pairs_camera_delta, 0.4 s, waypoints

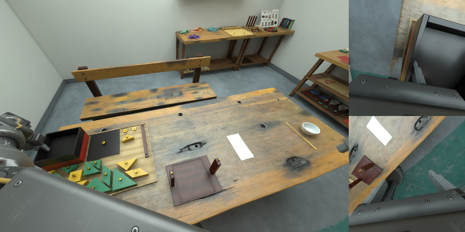R 549 105 359, 0 67 74, 96 20 -18, 110. L -768 199 749, 0 67 75, 96 -20 18, 24. Base. Head 16 48. Camera 1547, 0 -67 -74

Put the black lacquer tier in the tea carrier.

R: position x=+0 y=+0 z=+0 | L: position x=+0 y=+0 z=+0 grip=-24 | base forward=+0 left=+0 turn_left=-0.1
